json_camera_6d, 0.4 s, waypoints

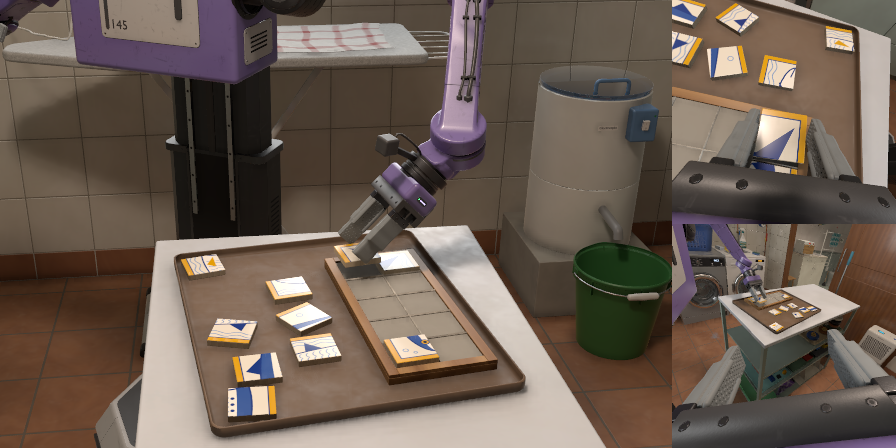R -587 -319 1478, 79 45 -41, -47 3 -88, 94. L 31 27 1324, -69 72 9, -31 -40 86, 54. Camera 643, 1 -91 -42
{"right": {"position": [-0.587, -0.319, 1.478], "rotation": [0.383, -0.894, -0.234, -0.472, 0.029, -0.881], "gripper": 0.094}, "left": {"position": [0.031, 0.027, 1.324], "rotation": [-0.653, -0.568, -0.500, -0.308, -0.404, 0.861], "gripper": 0.054}}

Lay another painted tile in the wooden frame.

{"right": {"position": [-0.587, -0.319, 1.479], "rotation": [0.382, -0.894, -0.234, -0.472, 0.029, -0.881], "gripper": 0.094}, "left": {"position": [0.033, 0.027, 1.324], "rotation": [-0.664, -0.580, -0.472, -0.262, -0.411, 0.873], "gripper": 0.046}}
